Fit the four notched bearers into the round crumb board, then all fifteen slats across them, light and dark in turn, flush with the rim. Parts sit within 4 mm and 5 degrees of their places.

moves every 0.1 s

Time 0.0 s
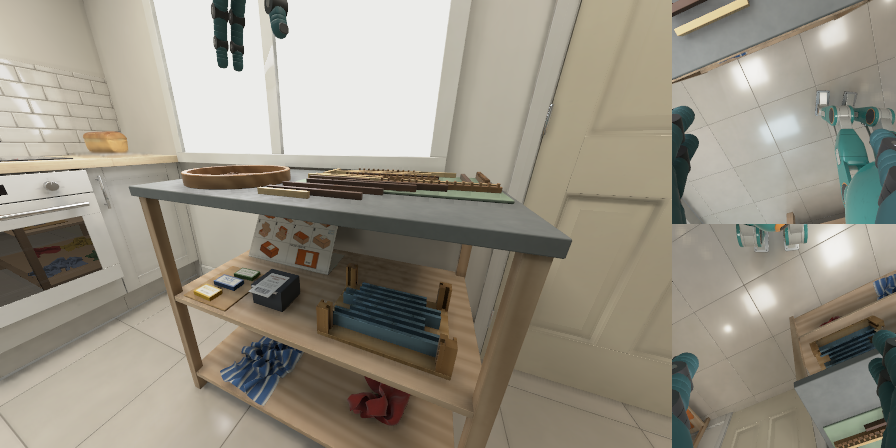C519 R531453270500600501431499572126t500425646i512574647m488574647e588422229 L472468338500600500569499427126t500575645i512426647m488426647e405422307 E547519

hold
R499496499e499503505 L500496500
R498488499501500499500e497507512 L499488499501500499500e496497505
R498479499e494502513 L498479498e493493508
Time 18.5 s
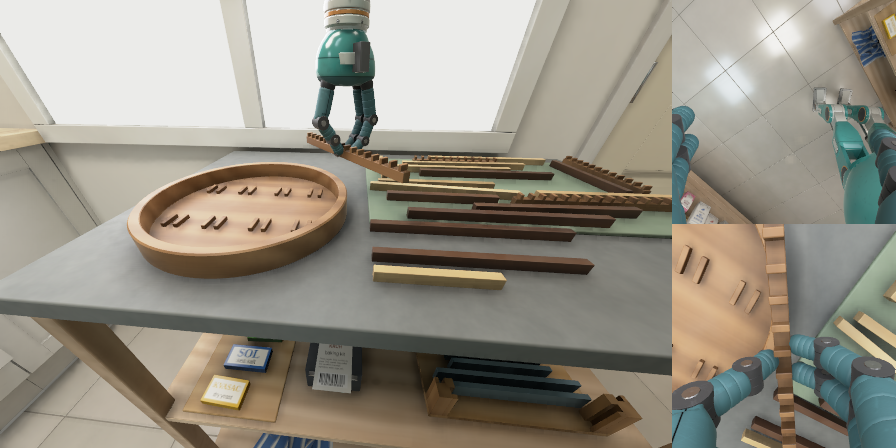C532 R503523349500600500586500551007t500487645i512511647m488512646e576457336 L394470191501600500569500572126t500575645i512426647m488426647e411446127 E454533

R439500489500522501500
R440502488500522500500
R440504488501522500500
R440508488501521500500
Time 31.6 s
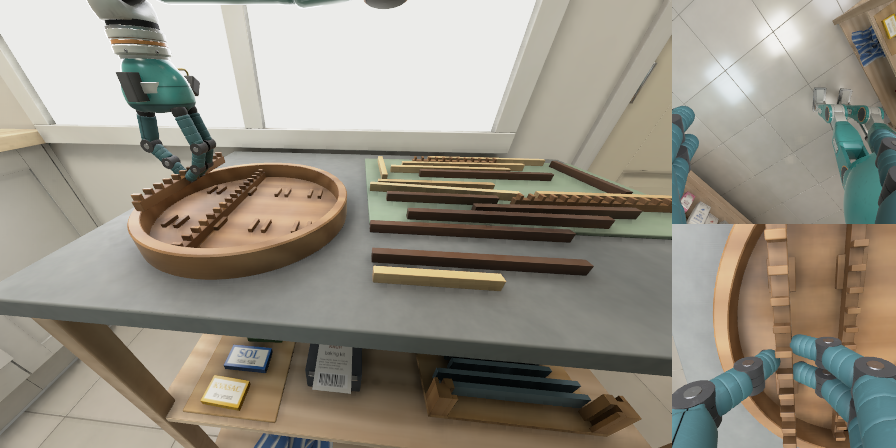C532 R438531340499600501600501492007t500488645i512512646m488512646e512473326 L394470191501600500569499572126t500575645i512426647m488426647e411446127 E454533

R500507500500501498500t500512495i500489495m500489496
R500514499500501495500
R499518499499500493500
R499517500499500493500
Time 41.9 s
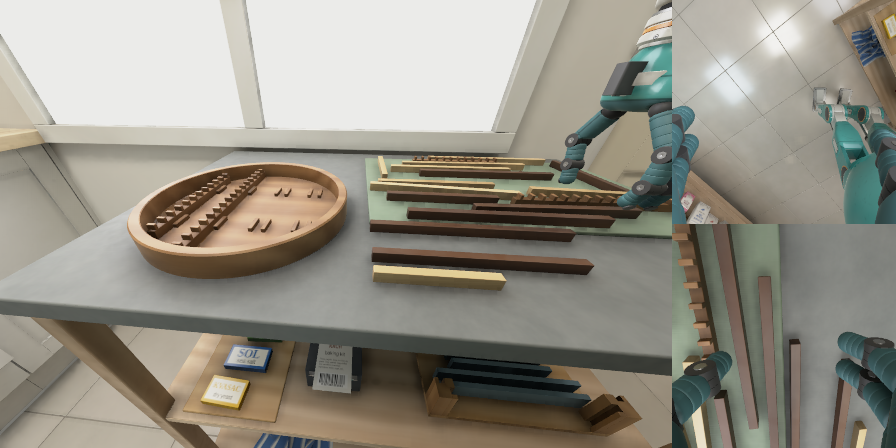C532 R588529323499600491496491400079t500451646i512548647m488548647e602409288 L394470191501600500569499572126t500575645i512426647m488426647e411446127 E454533

R500508500
R500516499
R500519499
R500517500
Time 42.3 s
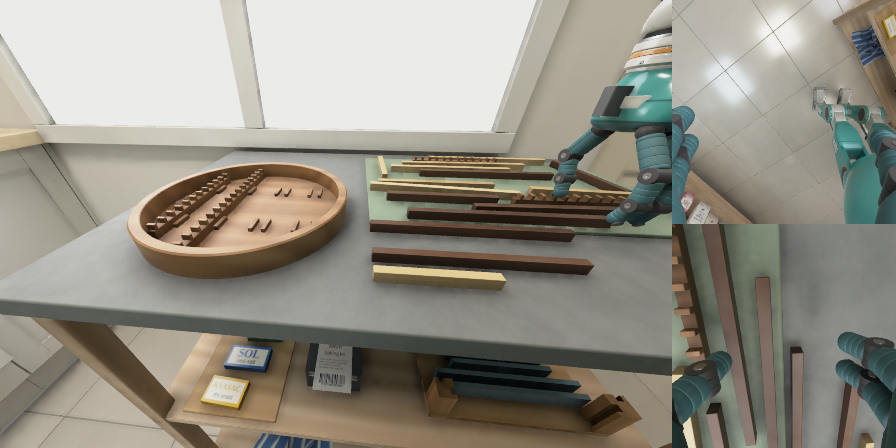C532 R588535322499600491496491401079t500451646i512548647m488548647e602411293 L394470191501600500569499572126t500575645i512426647m488426647e411446127 E454533

R500513500
R500508499
R500503496
R500501492
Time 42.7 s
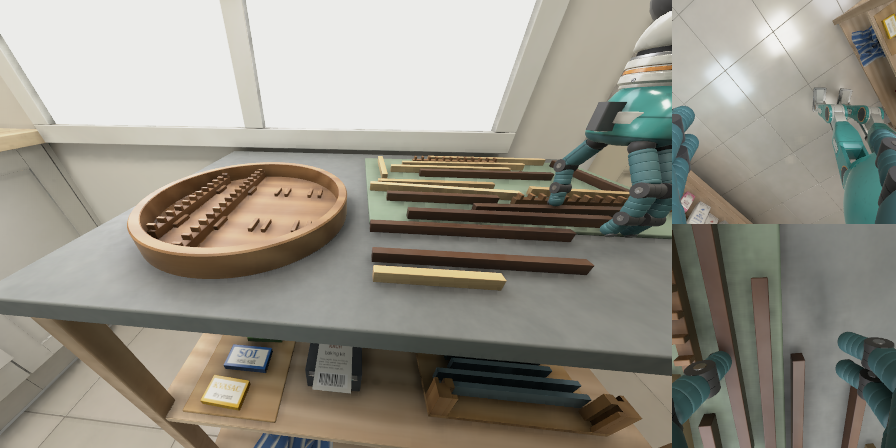C532 R588538321499600491496491400080t500451646i512548647m488548647e602413296 L394470191501600500569499572126t500575645i512426647m488426647e411446127 E454533

R500501490
R500501491
R500498494
R500494498
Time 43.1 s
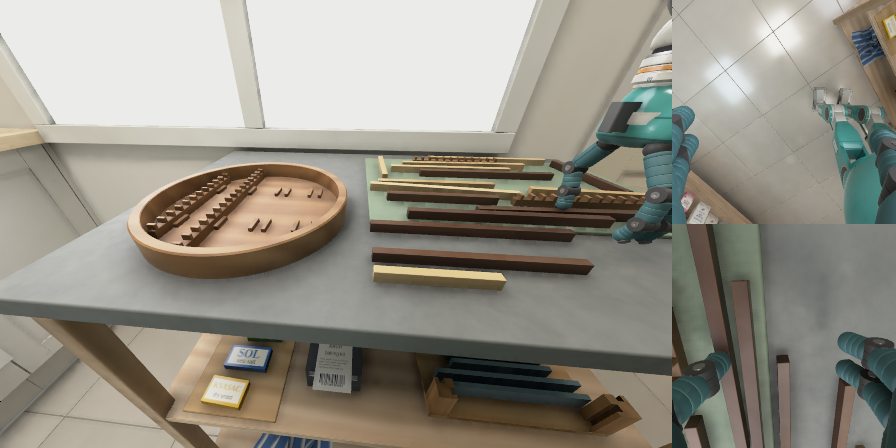C532 R588537318499600491496491400080t500451646i512548647m488548647e601412295 L394470191501600500569499572126t500575645i512426647m488426647e411446127 E454533

R499487500
R500483500
R500488500
hold
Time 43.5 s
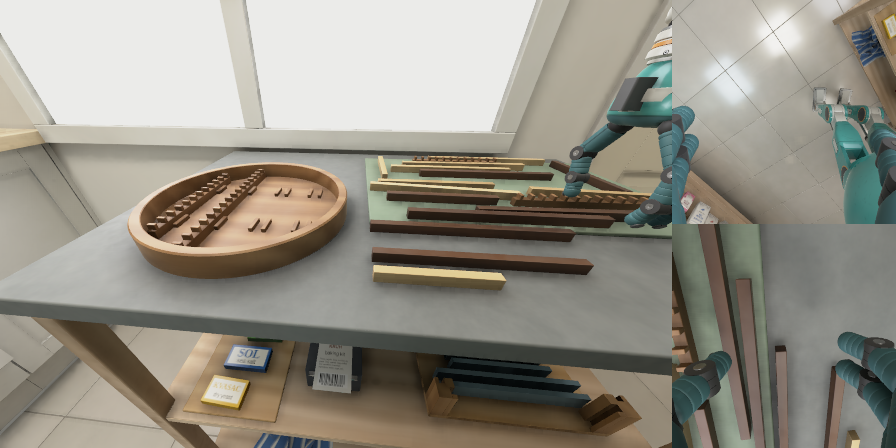C532 R588532318499600491496491400080t500451646i512548647m488548647e601409289 L394470191501600500569499572126t500575645i512426647m488426647e411446127 E454533

hold
hold
hold
R504499505t500503500i500496500m500496500
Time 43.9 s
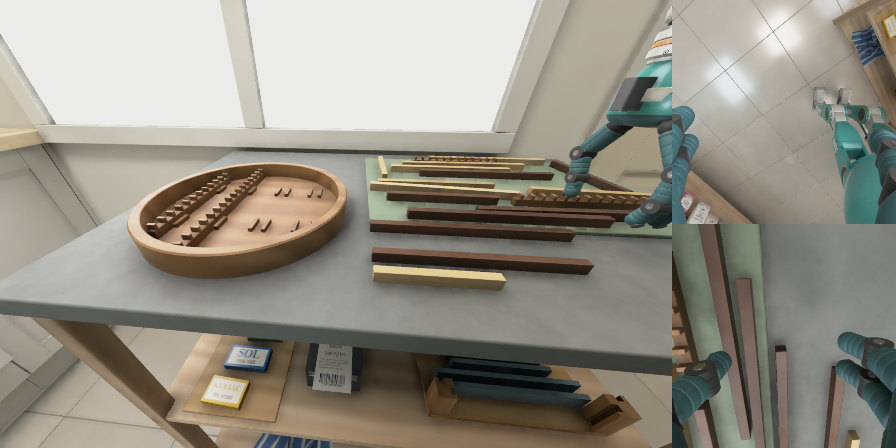C532 R588532319499600491496491400079t500451646i512548647m488548647e601409289 L394470191501600500569499572126t500575645i512426647m488426647e411446127 E454533

R509499512t500511500i500488500m500488500
R517500521i500488500m500488500
R523500528501500500500t500509500i500488500m500488500
R526500531t500511500i500488500m500488500
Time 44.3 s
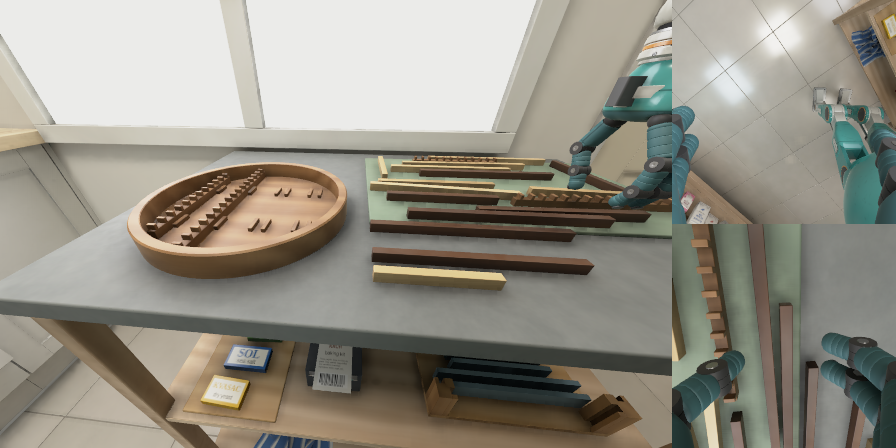C532 R596532329499600492496492400055t500462646i512534647m488534647e604412291 L394470191501600500569499572126t500575645i512426647m488426647e411446127 E454533

R527500532502501499500t500511500i500488500m500488500
R528500531502501499500t500512500i500488500m500488500
R528499528502500499500t500513500i500488500m500488500
R526499517503500500500t500504499i500498499m500497499e509508500
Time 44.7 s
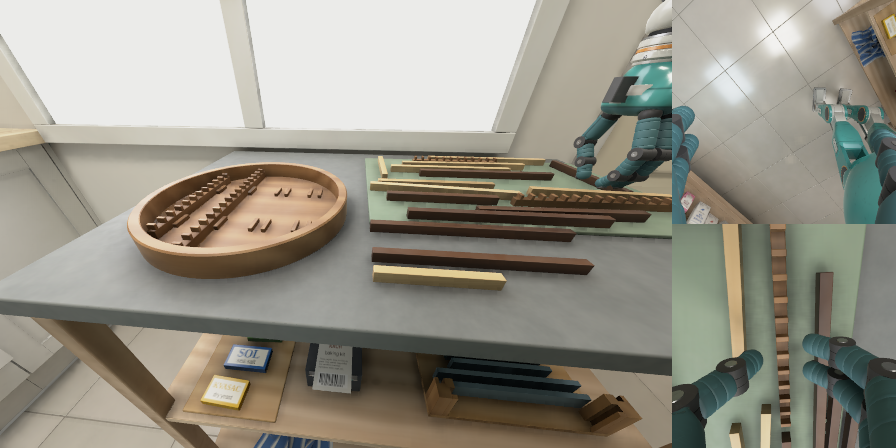C532 R608532341500600494495494400026t500477646i512520647m488520647e608417294 L394470191501600500569499572126t500575645i512426647m488426647e411446127 E454533

R523499504505501500500t500508497i500494498m500494498e507501492
R516498495505502499500t500503499i500499499m500498499e503495489
R508498491504501499500t500507498i500495499m500495499
R503499494t500510497i500492498m500492498
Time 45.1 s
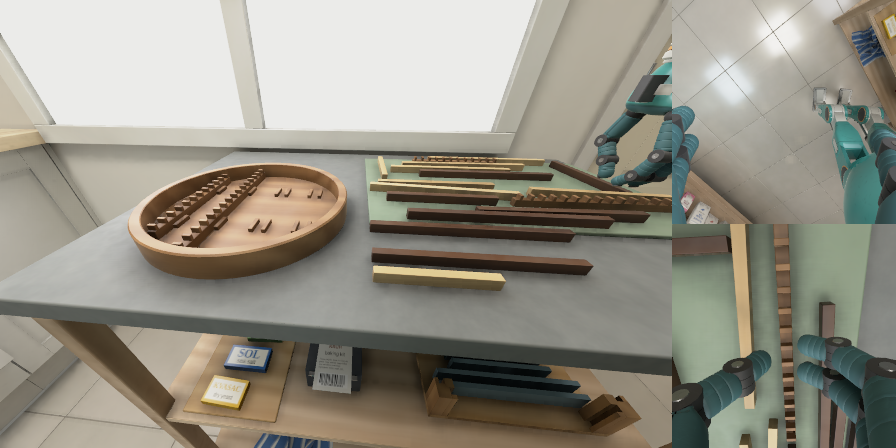C532 R614531340500600500494500400017t500483644i512517645m488516645e610417291 L394470191501600500569499572126t500575645i512426647m488426647e411446127 E454533

Rt500512496i500491498m500491498
Rt500497502i500502501m500502501
Ri500505503
R500501500m500506502
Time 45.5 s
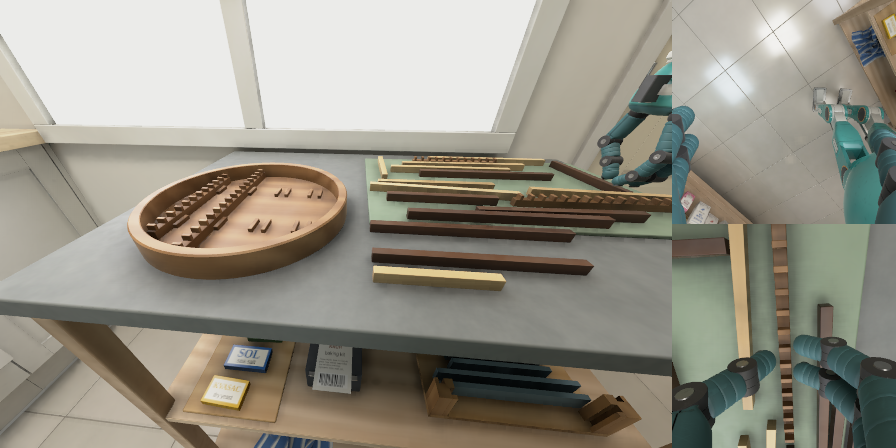C532 R614531339500600500494500400015t500484644i512516646m488515646e610417290 L394470191501600500569499572126t500575645i512426647m488426647e411446127 E454533

R500509500i500502501
R500517500
R500520500
R501519500
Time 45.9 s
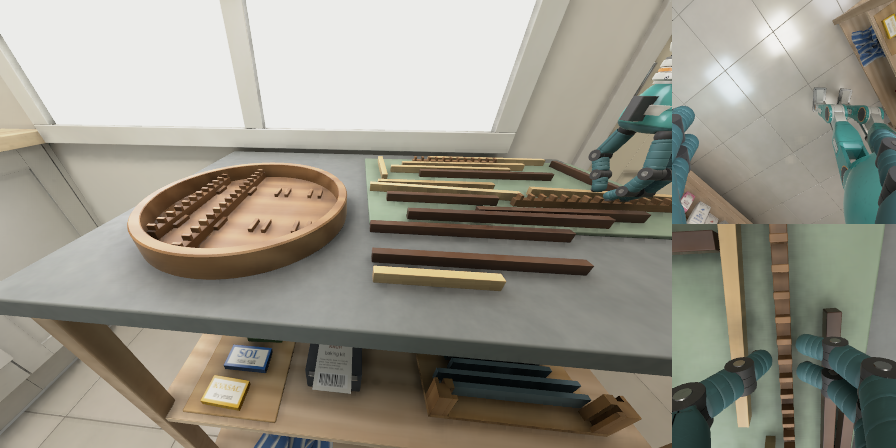C532 R614538339500600500494500400018t500482645i512517647m488517646e610419294 L394470191501600500569499572126t500575645i512426647m488426647e411446127 E454533

R501515500
R500510499
hold
hold
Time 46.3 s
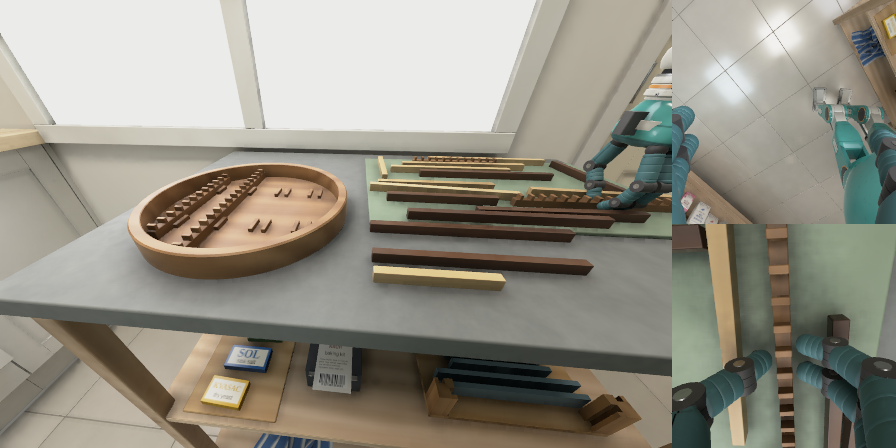C532 R614542339500600500494500400018t500482645i512517647m488517646e611422297 L394470191501600500569499572126t500575645i512426647m488426647e411446127 E454533

R500500500
hold
Rt500503500i500496500m500497500
Rt500504500i500495500m500496500
Ri500495500
Rt500504500i500495500m500496500
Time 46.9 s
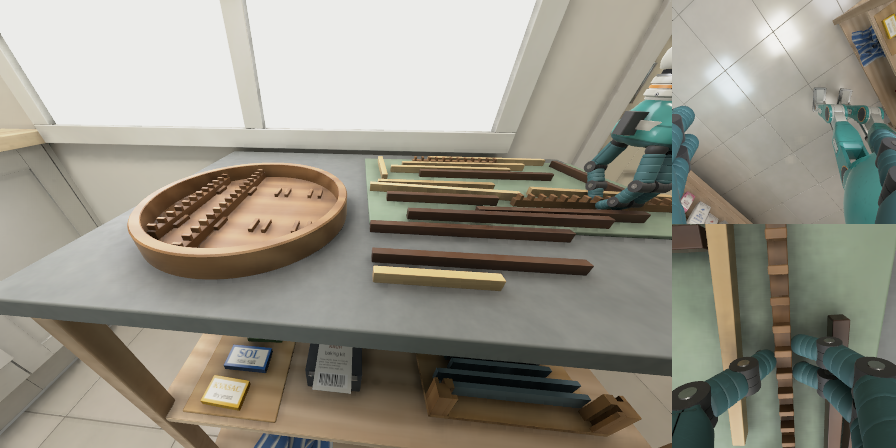C532 R614542339500600500494500400011t500486645i512513647m488514646e611422297 L394470191501600500569499572126t500575645i512426647m488426647e411446127 E454533

Rt500504501i500495500m500496501
Rt500499500i500500499m500496500
Rt500503498i500497498m500498499
Rt500508496i500493497m500495497
